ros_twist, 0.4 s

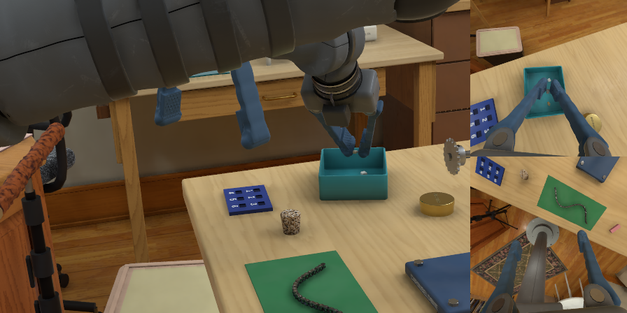R 399 -115 215, 0 0 -100, 12 -99 0, 124. L 751 14 66, 53 32 -79, 51 -86 -1, 7. Camera -53 -780 468, 55 76 -34, 79 -61 -8

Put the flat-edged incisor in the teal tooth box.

right_twist: {linear: {x: 0.000, y: 0.000, z: 0.000}, angular: {x: 0.00, y: 0.00, z: 0.00}}
right_gripper: {position: 0.124}
left_twist: {linear: {x: 0.008, y: 0.004, z: -0.065}, angular: {x: 0.01, y: 0.00, z: -0.02}}
left_gripper: {position: 0.008}
